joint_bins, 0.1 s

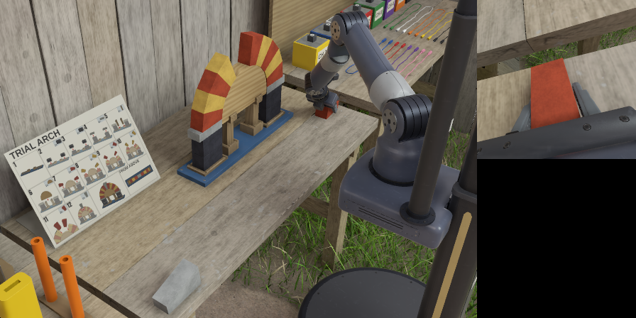R joints 34 77 64 -72 33 -66, 511 -441 18, 4 -64 -77, -100 -5 0, 53. Torso joints 528. Base. Camera -348 1350 1197, 47 -66 -59, -81 -59 1

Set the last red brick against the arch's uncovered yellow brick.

128 128 128 128 128 128 95 128 128 128 128
